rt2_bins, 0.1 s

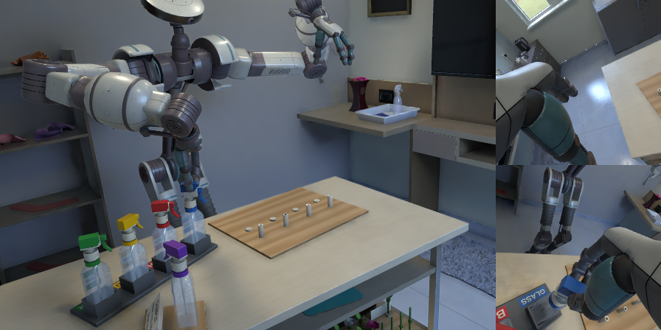R 603 -379 220, -1 -2 -100, -70 71 -1, 17, tips 22 38 153, 34 75 155, 9 76 154. L 544 365 468, 0 0 -100, -100 0 0, 119, tips 21 14 152, 30 -130 154, 6 -130 154. Base. Camera 1637 -1059 656, -72 63 -31, 68 73 -9

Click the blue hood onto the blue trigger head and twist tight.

0 128 128 126 128 128 128 250 128 128 128 128 128 128 128 128 128 128 128 128 128 128 128 0 128 128 128 128 128 128 128 128 128 128 128 128
